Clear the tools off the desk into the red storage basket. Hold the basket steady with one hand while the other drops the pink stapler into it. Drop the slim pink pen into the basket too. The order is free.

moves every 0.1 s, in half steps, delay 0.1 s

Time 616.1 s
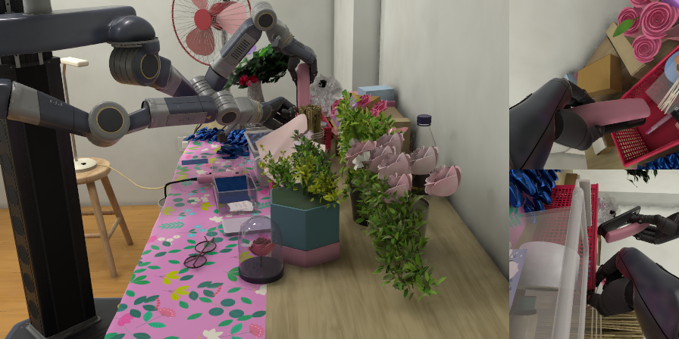C519 R524608637584555498519473594000t515539624i520551625m506544571r490540563l479539557e411583574 L532584684497594534400500493009t516464623i519436625m504444625r488448620l473444608e456590680

Rt502512496i501490496m500500497l500500498 L498506504
Rm500500497r500500497l500500498 L503522510502504499500
Rm500500497l500500498 L504540512
Rm500500497r500501497l500501498 L501552507
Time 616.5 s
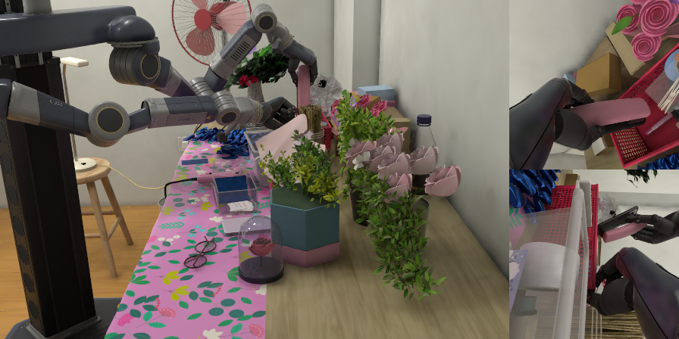C519 R524608637584555498519473594000t515539624i518552625m506544568r490540560l479540554e411583574 L532586685498594534400500494009t516464623i519436625m504444625r488448620l473444608e455592680

L497556500e479542484
Rt503512496m500501497l500501498 L496556498e477540485
Rr500501499 L497552500e471524495
L498546501l499500500e470516501
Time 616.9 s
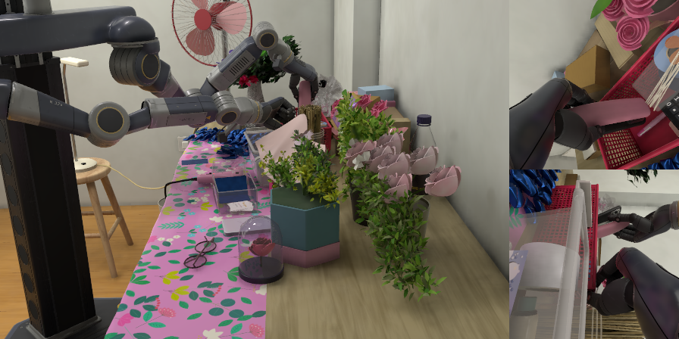C519 R524608638584555498519473594000t515539624i518552625m506544564r490541557l478541552e411583574 L533599686498594535400500495009t516464623i519436625m504444625r488448620l473444608e450600677

L497538500
Rr499501499l500501500 L496534498
L497522500
hold
